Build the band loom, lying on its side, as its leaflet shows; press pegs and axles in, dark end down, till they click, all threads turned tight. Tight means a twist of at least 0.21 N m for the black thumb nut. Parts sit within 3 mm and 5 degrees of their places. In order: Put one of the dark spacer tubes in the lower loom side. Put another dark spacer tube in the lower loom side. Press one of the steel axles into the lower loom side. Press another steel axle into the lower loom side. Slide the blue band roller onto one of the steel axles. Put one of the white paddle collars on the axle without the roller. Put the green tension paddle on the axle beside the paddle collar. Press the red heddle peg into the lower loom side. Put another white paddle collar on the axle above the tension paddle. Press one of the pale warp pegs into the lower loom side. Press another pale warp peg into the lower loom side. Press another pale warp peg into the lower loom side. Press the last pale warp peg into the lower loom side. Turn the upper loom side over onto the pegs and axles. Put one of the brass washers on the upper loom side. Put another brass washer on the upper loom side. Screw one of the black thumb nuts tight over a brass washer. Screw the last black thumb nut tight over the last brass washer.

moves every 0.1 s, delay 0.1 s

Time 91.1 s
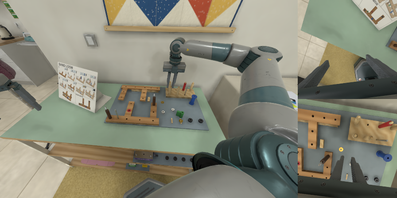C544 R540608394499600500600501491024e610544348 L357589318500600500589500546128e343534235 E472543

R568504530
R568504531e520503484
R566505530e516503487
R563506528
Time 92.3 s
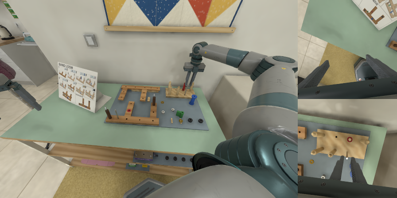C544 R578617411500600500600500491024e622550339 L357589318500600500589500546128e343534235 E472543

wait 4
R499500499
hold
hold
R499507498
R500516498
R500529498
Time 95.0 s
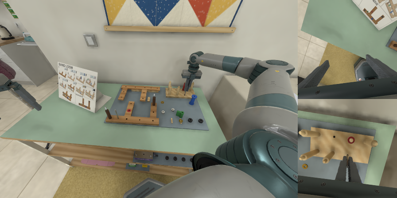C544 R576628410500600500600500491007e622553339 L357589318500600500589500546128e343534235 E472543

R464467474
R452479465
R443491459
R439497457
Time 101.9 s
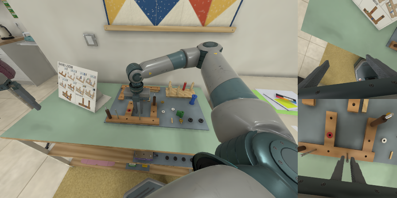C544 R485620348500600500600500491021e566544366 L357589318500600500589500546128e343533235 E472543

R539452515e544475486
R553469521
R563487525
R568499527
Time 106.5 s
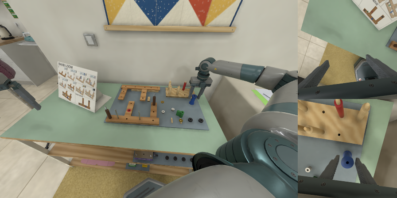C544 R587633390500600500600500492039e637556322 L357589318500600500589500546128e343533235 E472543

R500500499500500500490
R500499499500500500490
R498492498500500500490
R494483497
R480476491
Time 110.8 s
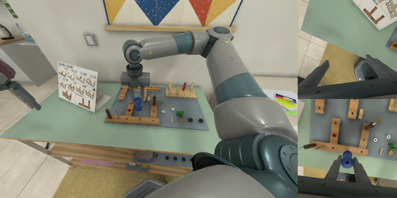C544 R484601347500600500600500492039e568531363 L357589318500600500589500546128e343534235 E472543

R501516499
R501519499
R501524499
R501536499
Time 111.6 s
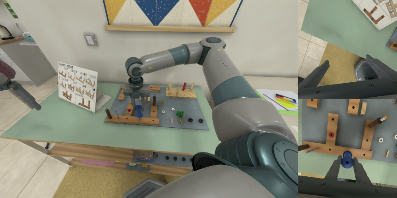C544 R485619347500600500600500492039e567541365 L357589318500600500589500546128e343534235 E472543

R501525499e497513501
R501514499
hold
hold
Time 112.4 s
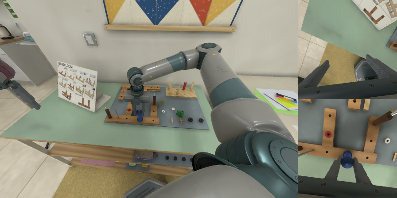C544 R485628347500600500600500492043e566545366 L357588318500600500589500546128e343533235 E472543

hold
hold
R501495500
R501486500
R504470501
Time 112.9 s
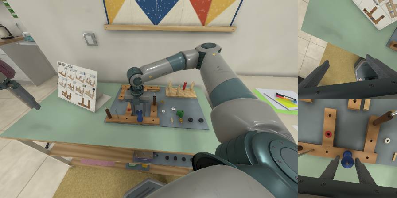C544 R485626347500600500600500492053e566544366 L357588318500600500589500546128e343533235 E472543

R509454503
R522455508500500500485
R539471516e544487489
R554496522e558502486
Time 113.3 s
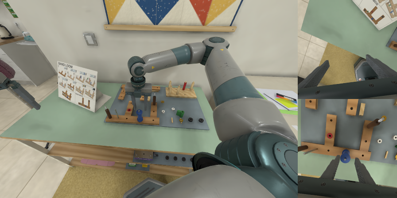C544 R490614350500600500600500492038e574539364 L357588318500600500589500546128e343534235 E472543

R561517526e563512483
R563531527
R562538526
R560539525
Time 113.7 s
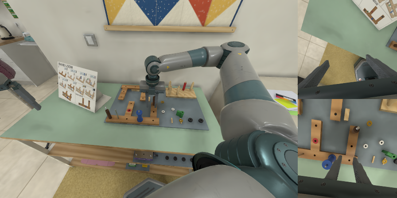C544 R506620357499600500600501492038e588542359 L357589318500600500589500546128e343534235 E472543

R558539524
R549538520
R533537514
R518532507e510511494
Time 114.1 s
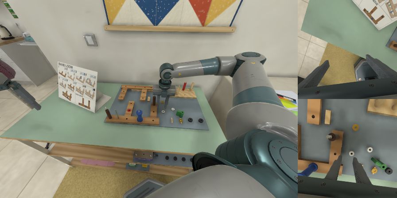C544 R524633365499600500600501492038e607552351 L357589318500600500589500546128e343534235 E472543

R508525502e502505499
R503515500e500503500
R501508499
hold
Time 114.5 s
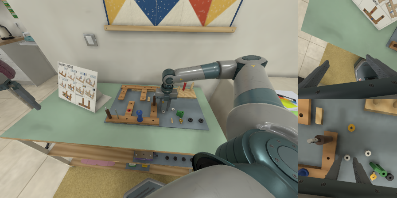C544 R526639365500600500600500492038e608553350 L357589318500600500589500546128e343534235 E472543

hold
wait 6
R500506499
R500512499
R500517499
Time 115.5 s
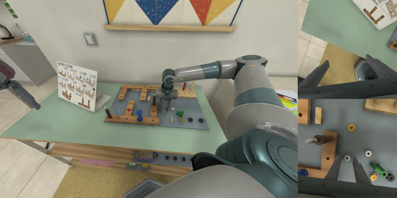C544 R526639365500600500600500492038e608553350 L357588318500600500589500546128e343533235 E472543

R500518499
R500514499
R500509499
hold
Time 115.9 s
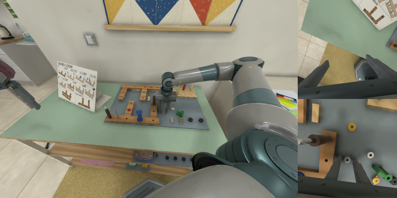C544 R526644365500600500600500492038e607555351 L357588318500600500589500546128e343533235 E472543

hold
hold
R500501500500500500462
hold
hold
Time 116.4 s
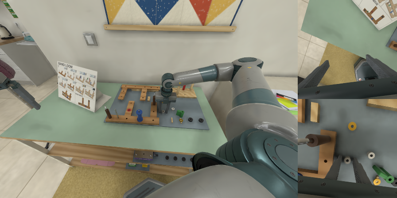C544 R526645365500600500600500492038e606555351 L357588318500600500589500546128e343533235 E472543

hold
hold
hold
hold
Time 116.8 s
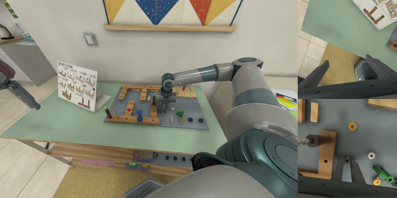C544 R526645365500600500600500492020e606555351 L357588318500600500589500546128e343533235 E472543

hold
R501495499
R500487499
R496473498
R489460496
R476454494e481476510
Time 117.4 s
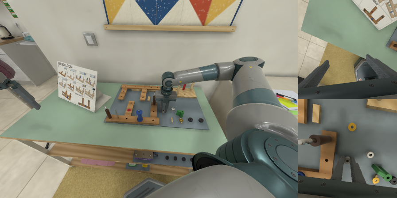C544 R525640365500600500600500492021e607553351 L357588318500600500589500546128e343533235 E472543

R460456491e466476518
R446464488e449479525
R437472486e439483527
R433477486e436483525
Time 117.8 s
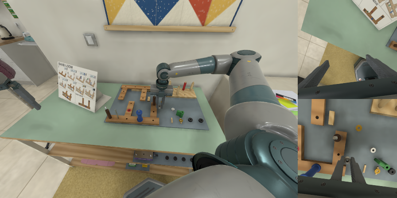C544 R515629363500600500600500492021e599548355 L357589318500600500589500546128e343534235 E472543

R432480485
R432480485
R432480485
R432480485
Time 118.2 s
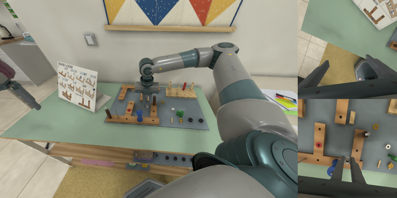C544 R494621359500600500600500492021e578543363 L357588318500600500589500546128e343534235 E472543

R432481485e430484507
R432481485
R431481485
R433481485
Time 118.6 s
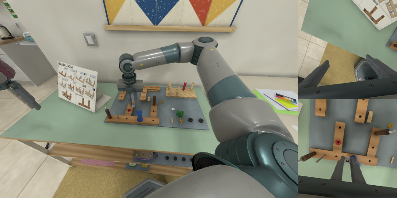C544 R473615355501600500600499492021e557539366 L357588318500600500589500546128e343534235 E472543

R437482486
R448490488
R464502492
R479511495
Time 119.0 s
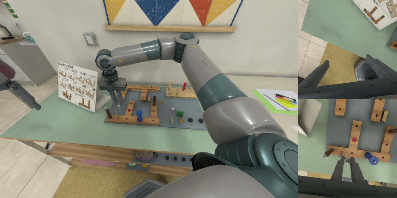C544 R453610351501600500600499492021e537536365 L357589318500600500589500546128e343534235 E472543

R491514498
R497511499
hold
hold
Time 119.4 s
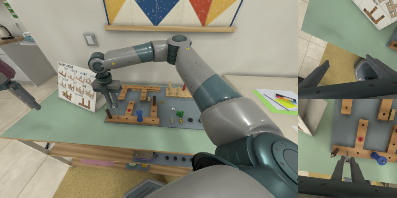C544 R448613350500600500600500492021e531538364 L357589318500600500589500546128e343534235 E472543

R501501499
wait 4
R502500500
hold
hold
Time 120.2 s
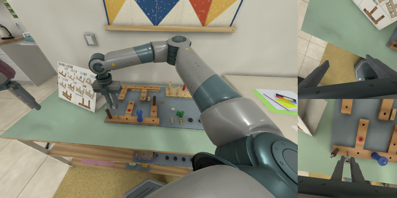C544 R448614350500600500600500492021e531538364 L357589318500600500589500546128e343534235 E472543

R502506499
R501512499
R501516499
R501516499e499506501
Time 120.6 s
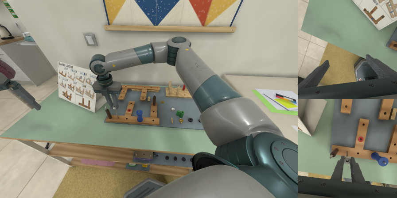C544 R448616350500600500600500492021e531540365 L357589318500600500589500546128e343534235 E472543

R501519499e499508501
R501524499e498510501
R501536499
R501547500
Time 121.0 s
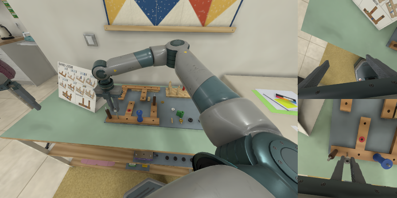C544 R448622350500600500600500492021e531542365 L357589318500600500589500546128e343534235 E472543

R501551500
R501548500
R501536499
R501525499
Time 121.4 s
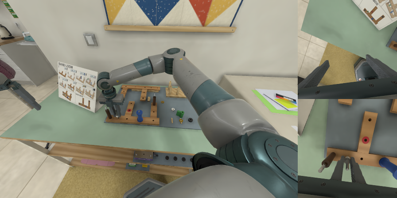C544 R448638350500600500600500492021e529552365 L357589318500600500589500546128e343534235 E472543

R501514499
hold
R501503500
hold
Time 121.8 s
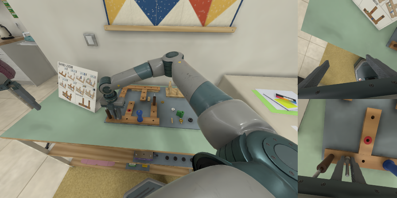C544 R448641350500600500600500492021e529554365 L357589318500600500589500546128e343534235 E472543

hold
hold
R501500499500500500514
hold
hold
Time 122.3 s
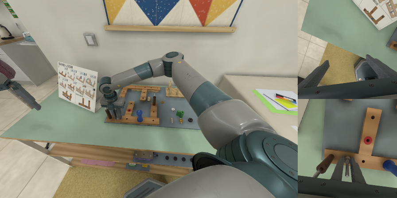C544 R448641350500600500600500492031e529554365 L357589318500600500589500546128e343534235 E472543

hold
R501499500
R501491500
R501480500
R501462499
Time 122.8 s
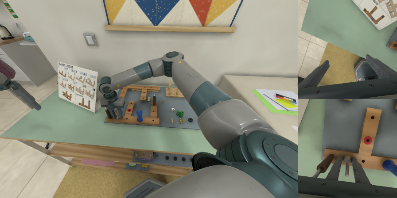C544 R448641350500600500600500492035e529554365 L357589318500600500589500546128e343534235 E472543

R502446499
R503434500e505458497
R507430500
R519436500500498500500
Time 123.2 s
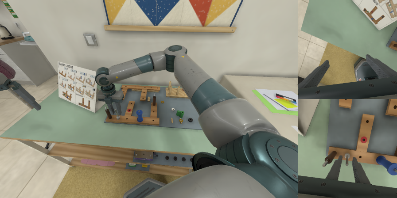C544 R448626350500600500600500492035e531546365 L357589318500600500589500546128e343534235 E472543

R534446501500495500505
R549465503500489500500
R559483503499483500500
R566499504500480499500
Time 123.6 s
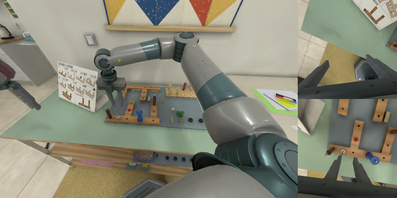C544 R458607351499600500600501499040e545534365 L357588318500600500589500546128e343534235 E472543

R571509504500480499500e568508500
R574513504500480499500e572511497
R575514504500481499500e574512493
R575515503499481499500e574512488
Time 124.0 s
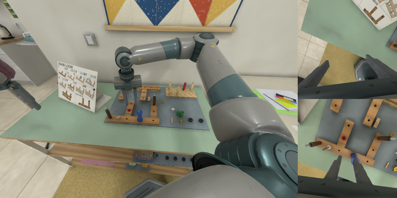C544 R480609352499600500598501521040e567538365 L357589318500600500589500546128e343534235 E472543

R575515504499481499500
R575515504500481499500
R575514504500480499500
R575515503500480499500
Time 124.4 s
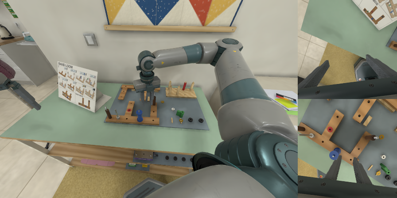C544 R503613354499600500591501540040e591542358 L357588318500600500589500546128e343534235 E472543

R575515504500481499500e574515464
R575515504500481500500
R575515504500481500500
R575514503500481499500
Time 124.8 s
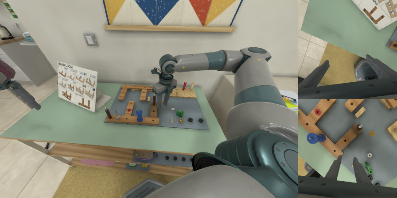C544 R523617355499600500582500557040e608546350 L357588318500600500589500546128e343534235 E472543

R574514503500481499500
R568515503500482499500
R560516503500484499500
R543520502500488499500
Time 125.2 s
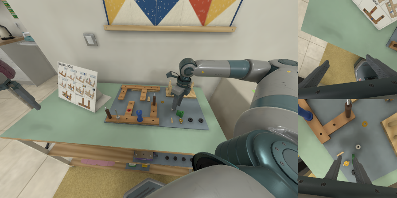C544 R546622356499600500569501572040e628552333 L357588318500600500589500546128e343534235 E472543

R526524501
R512523500
R505518500
R502511499
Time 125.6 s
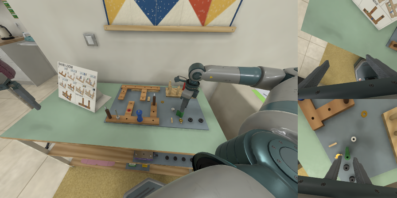C544 R557628357500600499561501579040e635555325 L357588318500600500589500546128e343534235 E472543

hold
hold
hold
hold
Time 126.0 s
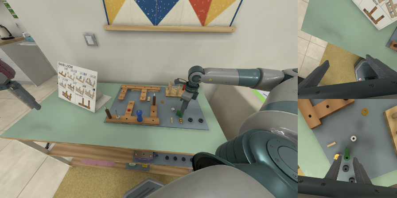C544 R557631357500600499561500579040e635556325 L357588318500600500589500546128e343534235 E472543

hold
hold
R499500499
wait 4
R500507498
R500514498
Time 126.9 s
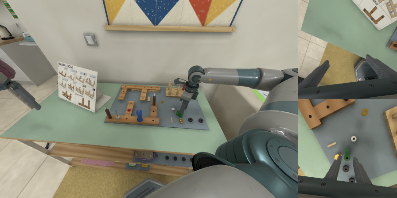C544 R557631357500600499561500579040e635556325 L357588318500600500589500546128e343534235 E472543

R500524498
R500530499
R500530499
R500526499
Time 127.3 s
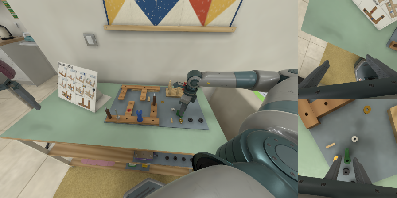C544 R557639357500600499561500579040e634557326 L357588318500600500589500546128e343534235 E472543

R500518499
hold
R501505499
hold
